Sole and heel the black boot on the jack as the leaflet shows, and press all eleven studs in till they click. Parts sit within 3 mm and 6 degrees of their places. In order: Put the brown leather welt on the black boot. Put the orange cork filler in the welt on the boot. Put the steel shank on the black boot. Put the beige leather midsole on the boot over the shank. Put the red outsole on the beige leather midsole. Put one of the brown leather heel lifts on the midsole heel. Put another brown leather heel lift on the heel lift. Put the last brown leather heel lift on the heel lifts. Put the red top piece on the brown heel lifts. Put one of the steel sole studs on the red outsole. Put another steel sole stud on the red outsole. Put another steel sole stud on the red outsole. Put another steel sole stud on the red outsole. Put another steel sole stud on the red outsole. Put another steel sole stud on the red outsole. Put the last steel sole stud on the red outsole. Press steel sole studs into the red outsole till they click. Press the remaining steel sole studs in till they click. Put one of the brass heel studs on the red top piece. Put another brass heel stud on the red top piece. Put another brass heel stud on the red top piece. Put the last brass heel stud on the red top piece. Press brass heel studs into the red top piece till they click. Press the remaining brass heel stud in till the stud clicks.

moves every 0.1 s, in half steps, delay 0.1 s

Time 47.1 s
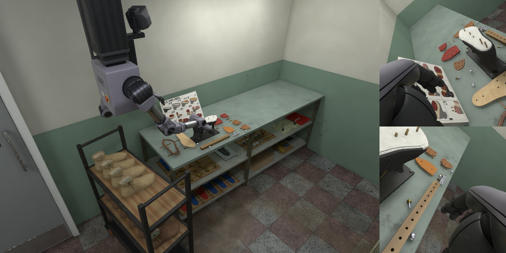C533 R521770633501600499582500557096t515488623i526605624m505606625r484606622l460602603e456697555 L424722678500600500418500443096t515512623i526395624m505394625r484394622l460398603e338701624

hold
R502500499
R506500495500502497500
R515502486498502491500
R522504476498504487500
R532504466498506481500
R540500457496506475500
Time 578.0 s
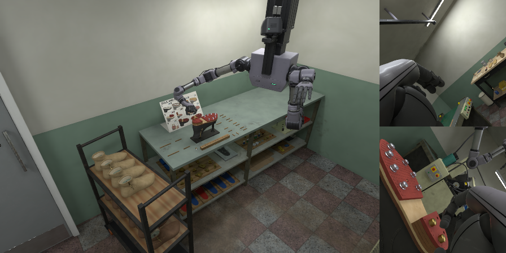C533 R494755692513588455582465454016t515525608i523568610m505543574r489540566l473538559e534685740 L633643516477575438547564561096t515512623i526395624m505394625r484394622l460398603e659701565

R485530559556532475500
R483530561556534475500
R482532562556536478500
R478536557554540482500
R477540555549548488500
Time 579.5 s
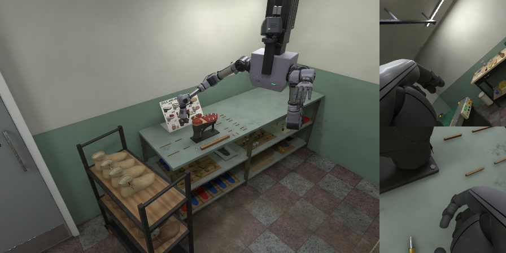C533 R487788722539580545468558425016t515525608i523568610m505543574r489540566l473538559e544699739 L633643516477575438547564561096t515512623i526395624m505394625r484394622l460398603e659701565

R508490501518526537500
R494466515498520550500
R486460518482514552500
R489472516475512547500
R500490513476518541500
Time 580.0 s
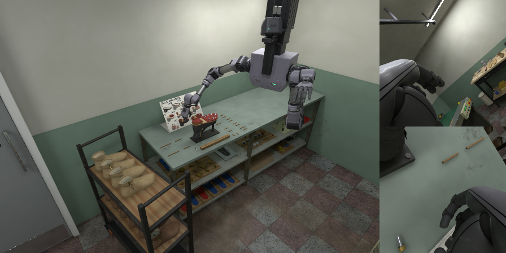C533 R485782724517590541438542434016t515525608i523568610m505543574r489540566l473538559e548685755 L633643516477575438547564561096t515512623i526395624m505394625r484394622l460398603e659701565

R508504514476526538500
R516520518477538535500
R523536523478548534500
R531552524477556533500
R531558521477556530500
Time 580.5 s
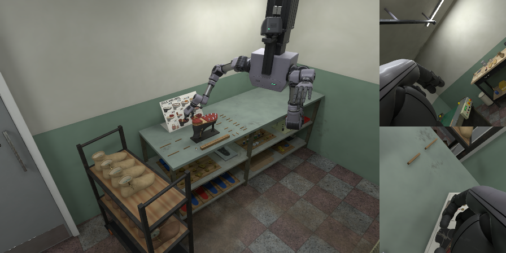C533 R487786728496598522412507453016t515525608i523568610m505543574r489540566l473538559e558682764 L633643516477575438547564561096t515512623i526395624m505394625r484394622l460398603e659701565

R529552518481550525500
R522544513485542519500
R514530509490530513500
R510520507494520509500
R505508504496510505500
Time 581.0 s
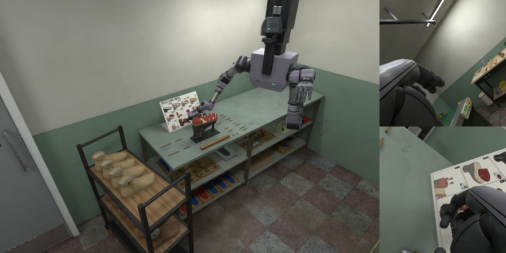C533 R493798731485598512402486489016t515525608i523568610m505543574r489540566l473538559e575699761 L633643516477575438547564561096t515512623i526395624m505394625r484394622l460398603e659701565

hold
hold
hold
R500500500
R501508502
R506528501500502500500
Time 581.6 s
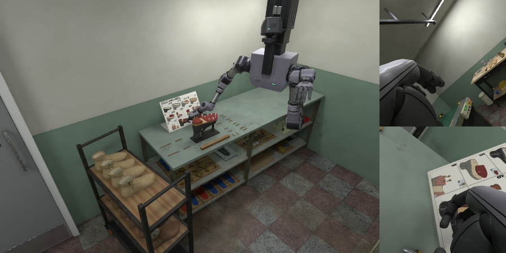C533 R494799732484598511401485492016t515525608i523568610m505543574r489540566l473538559e577701760 L633643516477575438547564561096t515512623i526395624m505394625r484394622l460398603e659701565

R510546497
R512550496
R507540500
R501526502
R501516502
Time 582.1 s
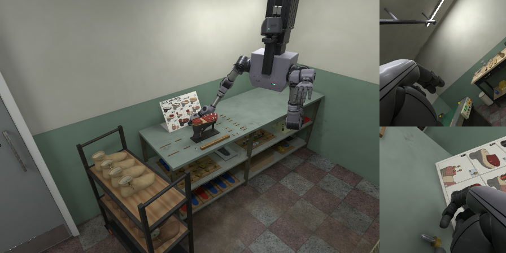C533 R495809731484598511401485493016t515525608i523568610m505543574r489540566l473538559e579709752 L633643516477575438547564561096t515512623i526395624m505394625r484394622l460398603e659701565

hold
R500502500
hold
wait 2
R498502501
R498506501
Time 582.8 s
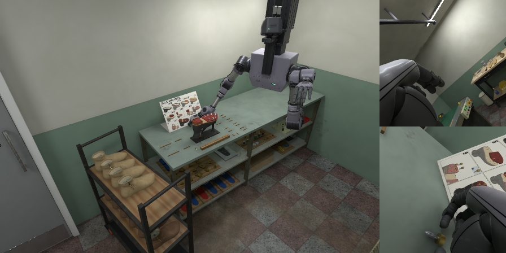C533 R495810731484598511401485493016t515525608i523568610m505543574r489540566l473538559e579709752 L633643516477575438547564561096t515512623i526395624m505394625r484394622l460398603e659701565

R498506501
R500500500
hold
hold
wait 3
Ri500499500
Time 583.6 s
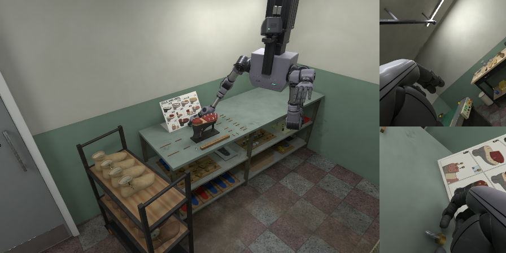C533 R495810732484598511401485493016t515525608i523568610m505543574r489540566l473538559e578710751 L633643516477575438547564561096t515512623i526395624m505394625r484394622l460398603e659701565

Rt500503500i500496499
Rt500505500i499495499
Ri499495500
Ri500495500
Ri500495500
Rt500501500i500495500
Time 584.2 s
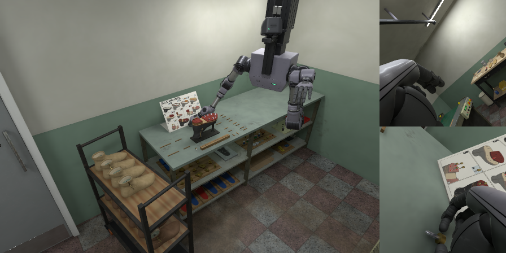C533 R495811732484598511401485493007t515530608i522561610m505543574r489540566l473538559e578710751 L633643516477575438547564561096t515512623i526395624m505394625r484394622l460398603e659701565

Rt500502500i500495500
Rt500504500i500495500
Rt500504500i500495500
Rt500501499i500499499
R500502500t501503498i500497497m500500498r500500498l500500498
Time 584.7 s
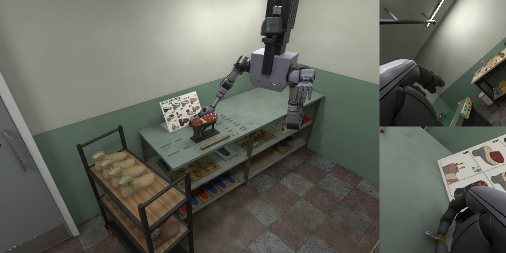C533 R495810731484598511401485493003t515532609i522556610m505543574r489540566l473538559e578710751 L633643516477575438547564561096t515512623i526395624m505394625r484394622l460398603e659701565

Rm500500497r500500497
Rt501505499i500495498m500500497l500500497
Rm500500497r500500497
R500502500m500500497r500500497l500500498
Rm500500497l500500498
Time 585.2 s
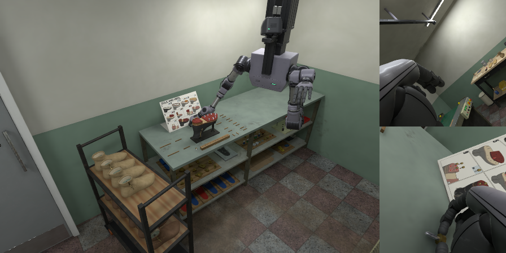C533 R495811732484598511401485493002t515532608i522555609m505543570r489540562l473538556e578710751 L633643516477575438547564561096t515512623i526395624m505394625r484394622l460398603e659701565

Rm500500497r500500497l500500498
hold
Rm500500497r500501498l500501498
hold
hold
Rm500501499r500501499l500501499
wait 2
R502488499
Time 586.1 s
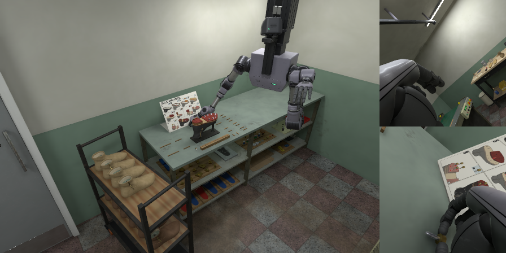C533 R495811732484598511401485493002t515532608i522555609m505544564r488542557l472539552e578710751 L633643516477575438547564561096t515512623i526395624m505394625r484394622l460398603e659701565

R501472502503500500500
R495454506506496501500
R487442512511492502500
R480436520520488503500
R475434529528482504500
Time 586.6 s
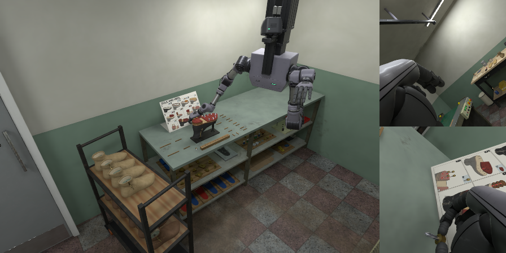C533 R494800733483597516402485488003t515532609i522555610m505544564r488542557l472539552e578704757 L633643516477575438547564561096t515512623i526395624m505394625r484394622l460398603e659701565

R470432530532480506500
R471426525533480507500
R483420501533480507500
R496416475532480506500
R510418447529484505500
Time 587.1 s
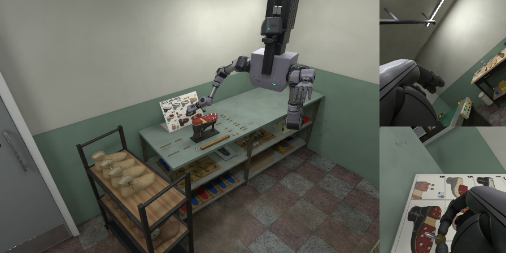C533 R488779737472587540407486465003t515532609i522555610m505544564r488542557l472539552e565683768 L633643516477575438547564561096t515512623i526395624m505394625r484394622l460398603e659701565

R520424427526488508500
R529432415520492507500
R533436407516494508500
R527440404513494510500
R525444403508496511500
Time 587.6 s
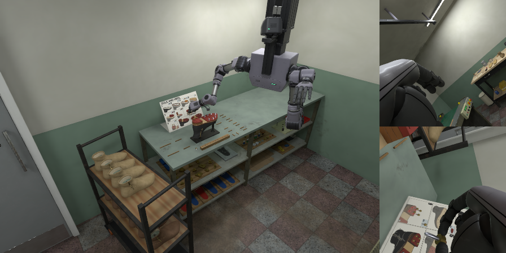C533 R493762719464578551411488456002t515532609i522555610m505544564r488542557l472539552e564682767 L633643516477575438547564561096t515512623i526395624m505394625r484394622l460398603e659701565

R521444401505496514500
R517446399502496516500
R512452398496496518500
R510454394492494519500
R506456395490494520500
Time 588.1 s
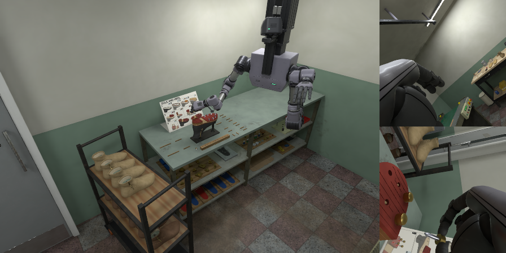C533 R497747691451571550416475452002t515532609i522555610m505544564r488542557l472539552e585715747 L633643516477575438547564561096t515512623i526395624m505394625r484394622l460398603e659701565

R504458396491494522500
R508466401498492524500
R516474412507488525500
R523490447517486522500
R525508486526484518500
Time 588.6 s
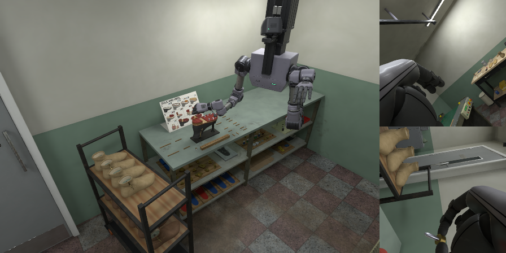C533 R500738668435560546425461447002t515532609i522555610m505544564r488542557l472539552e597728724 L633643516477575438547564561096t515512623i526395624m505394625r484394622l460398603e659701566

R526522518534484515500
R527528532534486512500
R525530536533486510500
R522530536530488507500
R516536528524492505500
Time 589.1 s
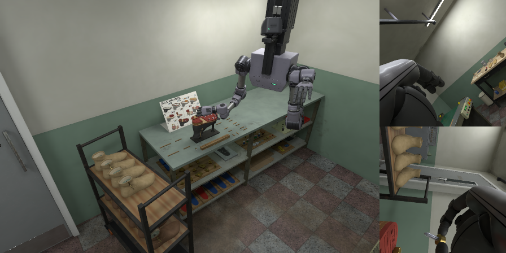C533 R506743674423538552437471428002t515532609i522555610m505544564r488542557l472539552e605725730 L633643516477575438547564561096t515512623i526395624m505394625r484394622l460398603e659701565

R511542517515494503500
R504538509
R501526504503500500500
hold
R500504500500500500500
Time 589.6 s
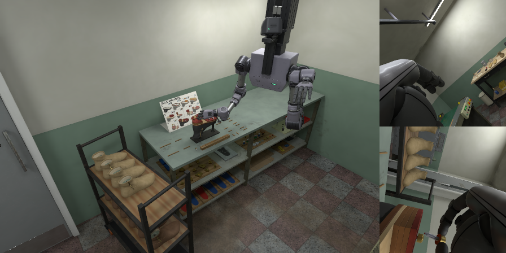C533 R508751677421531553440477423002t515532609i522555610m505544564r488542557l472539552e606723734 L633643516477575438547564561096t515512623i526395624m505394625r484394622l460398603e659701565

hold
hold
hold
R500502500
R502502499
R500504497
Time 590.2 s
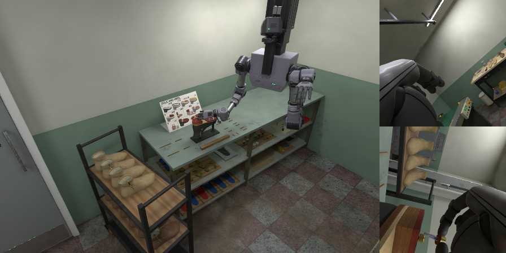C533 R508752677421531552440477423002t515532609i522555610m505544564r488542557l472539552e606723735 L633643516477575438547564561096t515512623i526395624m505394625r484394622l460398603e659701565

R500506497
hold
R500504500
hold
R500502500
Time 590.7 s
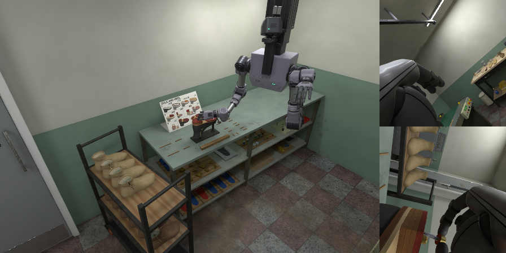C533 R508753677421531552440477423002t515532609i522555610m505544564r488542557l472539552e606723734 L633643516477575438547564561096t515512623i526395624m505394625r484394622l460398603e659701565

R500502500
hold
R500502500
R500502500
R500502500
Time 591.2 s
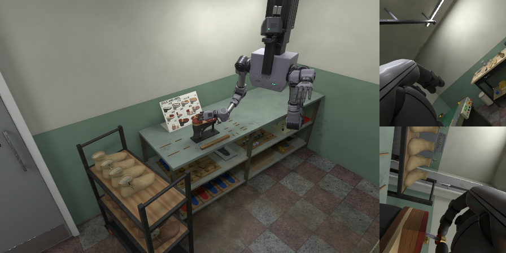C533 R508753677421531552440477423002t515532609i522555610m505544564r488542557l472539552e606723734 L633643516477575438547564561096t515512623i526395624m505394625r484394622l460398603e659701565

R500502500
R500502500
R500502500
R500502500
R500502500
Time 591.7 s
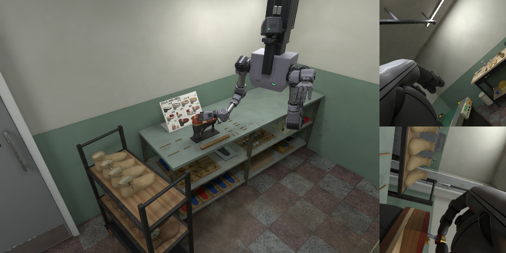C533 R508754677421531552440477423002t515532609i522555610m505544564r488542557l472539552e606723734 L633643516477575438547564561096t515512623i526395624m505394625r484394622l460398603e659701565

R502504499
R503504498
R505504496
R506504495
R506506495
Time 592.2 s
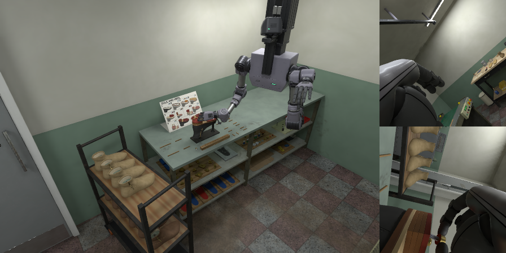C533 R509755676421531552440477423002t515532609i522555610m505544564r488542557l472539552e607723733 L633643516477575438547564561096t515512623i526395624m505394625r484394622l460398603e659701565

R508506497
R500500500
hold
hold
hold
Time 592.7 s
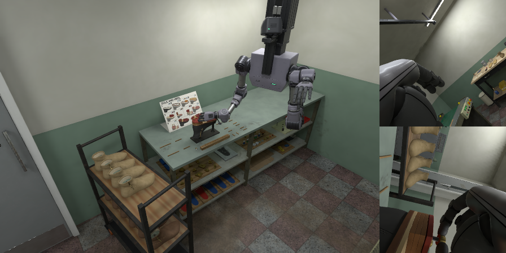C533 R509755676421531552440477423002t515533609i522555610m505544564r488542557l472539552e607723733 L633643516477575438547564561096t515512623i526395624m505394625r484394622l460398603e659701565

hold
hold
Rt502504498i500496498
Rt501502499i500498499
Rt499500500i500500499
Rt500499500i500501500
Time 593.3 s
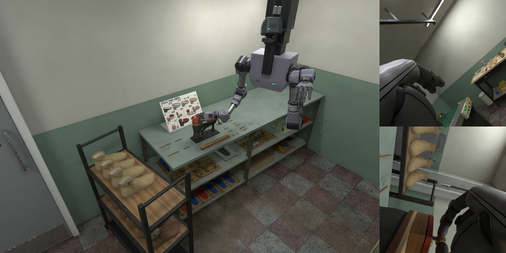C533 R509755676421531552440477423003t515532608i522555610m505544564r488542557l472539552e607723733 L633643516477575438547564561096t515512623i526395624m505394625r484394622l460398603e659701565

Rt500499500i500501500
Rt500499500i500501500
Rt500498500i500502500
Rt500494501i500506500m500500501r500500501l500500501
Rt500492501i501510500m500499505r500499504l500499504
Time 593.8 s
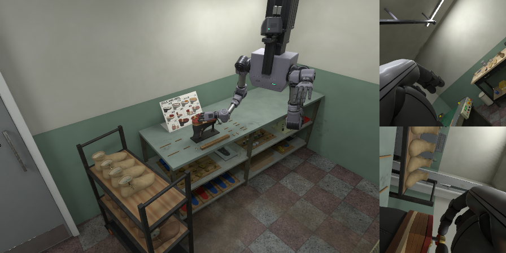C533 R509755676421531552440477423005t515531609i522557610m505544564r488542557l472539552e607723733 L633643516477575438547564561096t515512623i526395624m505394625r484394622l460398603e659701565

Rt501494500i501509500m500499507r500499505l500499505
Rt501498499m500499507r500499506l500499505
Rt500501499m500500505r500499505
Rl500499502
Rt500501500
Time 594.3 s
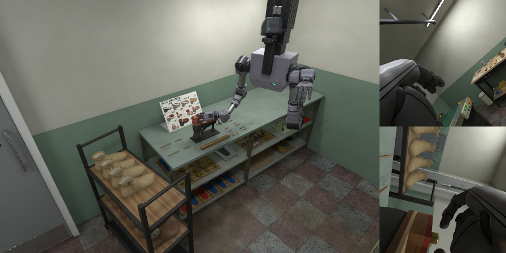C533 R509755676421531552440477423016t516524609i523567610m505543573r489540564l473538558e607723733 L633643516477575438547564561096t515512623i526395624m505394625r484394622l460398603e659701565

Rm500500501l500500501
R502496499
R504488499
R506476501
R506464505
R503460510
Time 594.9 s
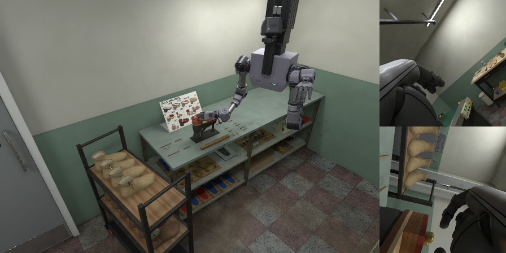C533 R510752676421531552440477423016t515525608i523567610m505543574r489540566l473538559e608723734 L633643516477575438547564561096t515512623i526395624m505394625r484394622l460398603e659701565

R502462516
R501474514
hold
hold
hold
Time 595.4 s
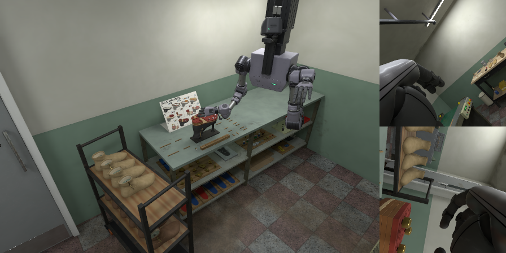C533 R510745679421531552440477423016t515525608i523567610m505543574r489540566l473538559e608721737 L633643516477575438547564561096t515512623i526395624m505394625r484394622l460398603e659701565

R496500498500502500500
R482502489495508496500
R463504475487516492500
R443508461480526487500
R428514452475534484500
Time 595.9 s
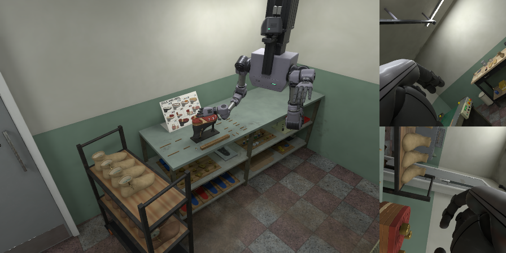C533 R507746677424535555436475428016t515525608i523567610m505543574r489540566l473538559e606724732 L633643516477575438547564561096t515512623i526395624m505394625r484394622l460398603e659701565

R419526443470542480500
R423536438466546478500
R436552436462550476500
R456568438463548478500
R479586443466546478500
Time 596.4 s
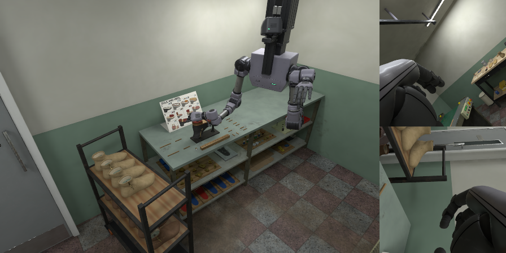C533 R489755663455562564411474464016t515525608i523567610m505543574r489540566l473538559e587731701 L633643516477575438547564561096t515512623i526395624m505394625r484394622l460398603e659701565

R498598448466544478500
R515602453470540480500
R525606461471536482500
R532602466475532484500
R533596470478530487500
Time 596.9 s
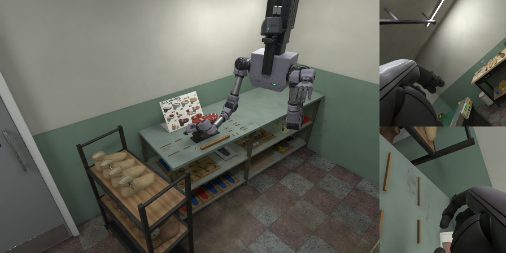C533 R491783649494585552401488509016t515525608i523567610m505543574r489540566l473538559e576727675 L633643516477575438547564561096t515512623i526395624m505394625r484394622l460398603e659701565

R529580475482524489500
R524564479483518491500
R518546487488512494500
R511528492492508496500
R505514496
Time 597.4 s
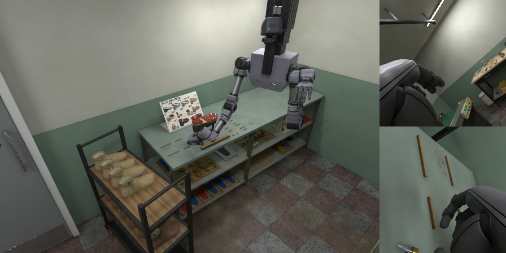C533 R498800643509591540404498526016t515525608i523567610m505543574r489540566l473538559e573724668 L633643516477575438547564561096t515512623i526395624m505394625r484394622l460398603e659701565

hold
R500500500500500500500
hold
R500502500
R500514503
R500528503500502500500
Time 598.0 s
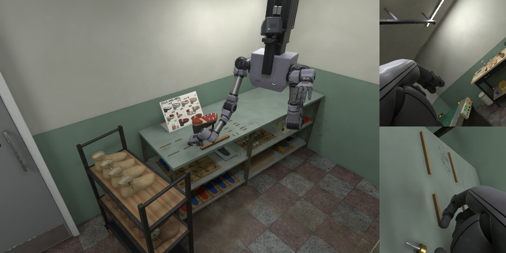C533 R499802643511592538404499528016t515525608i523567610m505543574r489540566l473538559e572723667 L633643516477575438547564561096t515512623i526395624m505394625r484394622l460398603e659701565

R501534504
R500530503
R500520503
R501514502
Rt502501501
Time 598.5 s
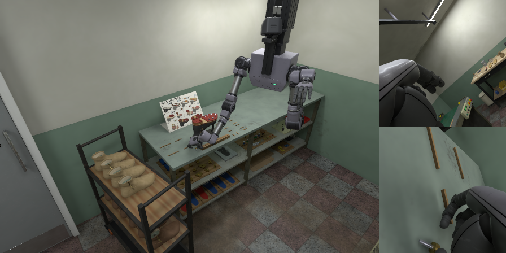C533 R499808643511592538404499529016t514525608i523567610m505543574r489540566l473538559e569721664 L633642516477575438547564561096t515512623i526395624m505394625r484394622l460398603e659701565

hold
Rt504501502
R503510508503500500500t505501502
hold
Rt506501503
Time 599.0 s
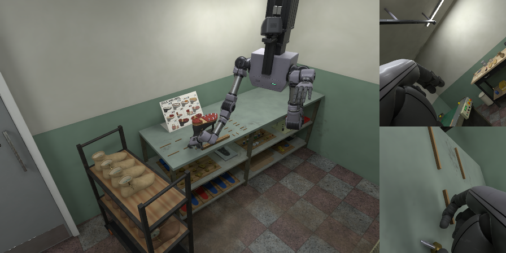C533 R499808643511592538404500529015t513525607i523567610m505543574r489540566l473538559e569720663 L633643516477575438547564561096t515512623i526395624m505394625r484394622l460398603e659701566

hold
Rt507501503
R503512508t507501503
R503516510
R501500502500500500500t508502504
Rt508502504
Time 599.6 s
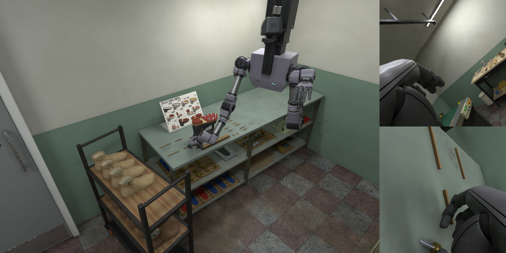C533 R499808643511592539404500529016t513524607i523567610m505543574r489540566l473538559e569720663 L633643516477575438547564561096t515512623i526395624m505394625r484394622l460398603e659701565

Rt504501502
Rt497500498
R500498500501500502500t495499498
hold
hold
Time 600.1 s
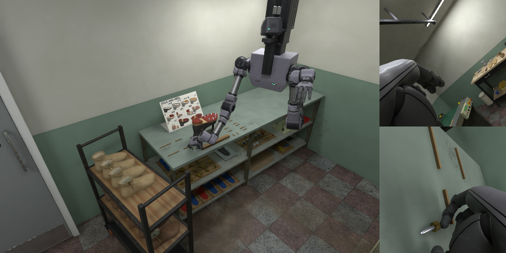C533 R499808643511592539404500529015t518526609i523567610m505543574r489540566l473538559e569721663 L633643516477575438547564561096t515512623i526395624m505394625r484394622l460398603e659701565

Rt499503500i500497500
Rt500505500i500495500
Ri500495500
Ri500495500
Ri500495500
